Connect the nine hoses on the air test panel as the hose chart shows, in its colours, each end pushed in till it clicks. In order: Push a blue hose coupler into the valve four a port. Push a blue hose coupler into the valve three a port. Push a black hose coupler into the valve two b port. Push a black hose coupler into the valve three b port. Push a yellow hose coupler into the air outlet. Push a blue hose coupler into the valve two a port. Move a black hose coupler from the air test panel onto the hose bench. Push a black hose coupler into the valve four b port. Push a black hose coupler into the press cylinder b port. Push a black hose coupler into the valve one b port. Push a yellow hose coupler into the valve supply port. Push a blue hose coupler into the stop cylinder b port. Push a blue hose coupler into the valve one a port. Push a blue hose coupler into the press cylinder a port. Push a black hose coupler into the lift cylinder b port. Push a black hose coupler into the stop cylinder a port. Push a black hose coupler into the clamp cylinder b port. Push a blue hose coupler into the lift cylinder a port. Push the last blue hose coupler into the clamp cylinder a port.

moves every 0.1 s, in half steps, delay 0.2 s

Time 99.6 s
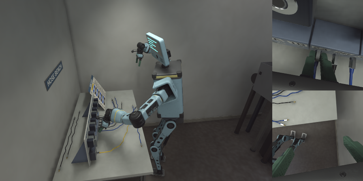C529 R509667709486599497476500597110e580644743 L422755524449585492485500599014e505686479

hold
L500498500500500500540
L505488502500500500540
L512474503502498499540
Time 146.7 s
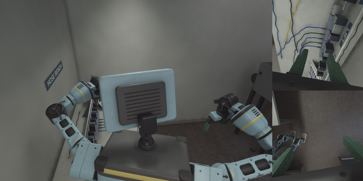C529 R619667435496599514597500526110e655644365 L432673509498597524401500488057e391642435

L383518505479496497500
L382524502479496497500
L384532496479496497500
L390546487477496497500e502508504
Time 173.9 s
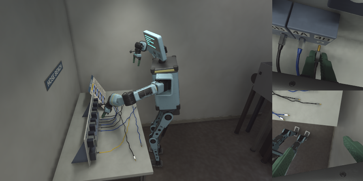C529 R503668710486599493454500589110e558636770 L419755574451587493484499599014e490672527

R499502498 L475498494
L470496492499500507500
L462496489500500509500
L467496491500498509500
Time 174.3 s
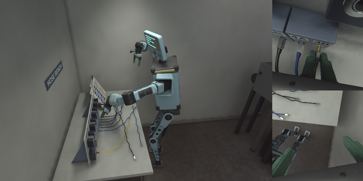C529 R504668710486599493454500589110e558636770 L417755574451587493485500599014e489672528

L472496491
hold
L479496492
L491498495499500503500
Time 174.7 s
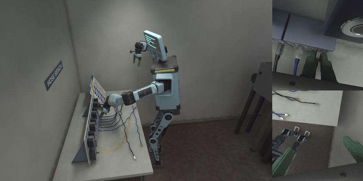C529 R504668710486599493454500589110e558636770 L415755574450586493484499599014e489673528

L502500499500500500500
L504500500
L504500500
hold
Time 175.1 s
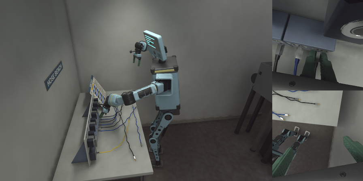C529 R503668710486599493454500589110e558636770 L415755574450586493485499599014e489672528

L504500500499500498500
hold
hold
L500500500500500500500
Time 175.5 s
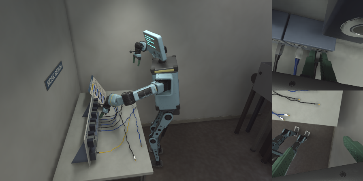C529 R503668710486599493454500589110e558636770 L415755574450586493485499599014e489672528

hold
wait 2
R495514504500506500460 L504500500500500500511
R489532509499516503460 L506498499
R479552516498534505460 L512488501499500498500
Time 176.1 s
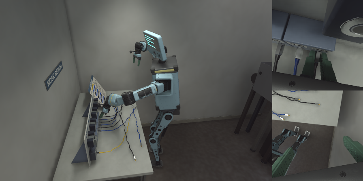C529 R503669710486599494456500590110e558636771 L415755574450586493485499599016e489672528

R471568522499548507460 L514474502499498498500
R468572526499556507460 L527460505501492497500
R468572526500560509460e500516504 L541450508502484495500
R470572525500564509472 L554444512503472492500
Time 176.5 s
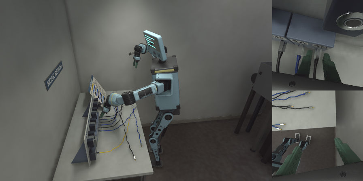C529 R497682715481598498487499599053e558642772 L419750574451587491482500598025e490670525

R472574526500564509500 L565448516504460489500
R471576527502564510500 L570456523506452489500
R471582529505564511500 L576466527507448486500
R475584527505564511500 L582470530509446485500e490484518
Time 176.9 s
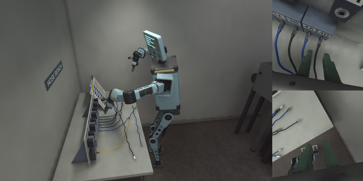C529 R492696720476597508528499596025e556646773 L430740577459590484461499592025e491665524

R479582527508564512500 L587472535509446487500
R484578527509562511500 L587472537512446488500
R488578526511562510500 L590478538512446488500
R489574523511562510500e445518477 L588476539513446490500
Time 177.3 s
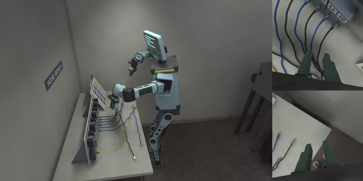C529 R487714726476594524569499572025e547650770 L448733584476594478429498570025e489663527

R490572522513562509500 L585478540514446491500
R491572524514558507500 L584480538514450491500
R490572522511552506500 L579480538512458492500e496494506
R490558518508538503500 L563482531509470496500
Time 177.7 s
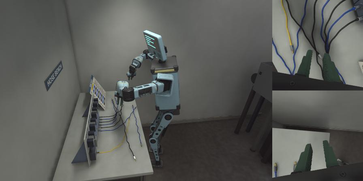C529 R484733732488589544596499529025e535655765 L469728593493598482406499533025e488663528

R492540512505524502500 L543486522505482497500
R496522506 L522494510504490498500
L508498503
R499500498500500500500 L502500499500500500500
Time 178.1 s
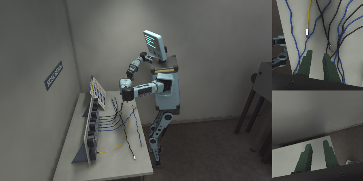C529 R483742734496587550600500508025e529660761 L479725597497599485402500518025e488662529

hold
hold
B500502501
B500504502
